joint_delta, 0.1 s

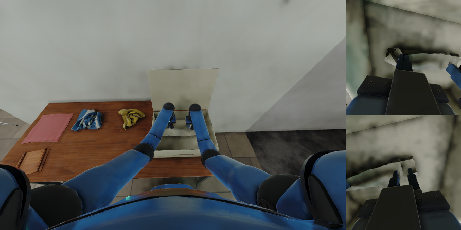R joints -6 23 74 0 -96 6, 571 -165 76, 0 0 -100, -1 -100 0, 26. L joints -23 32 60 0 -92 23, 580 3 85, 0 0 -100, 0 -100 0, 2. Torso joints 756. Base. Camera 104 -3 874, 60 -2 -80, -4 -100 0

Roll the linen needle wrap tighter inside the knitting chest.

R503499528500473467500 L498493519500488502499 B500500500
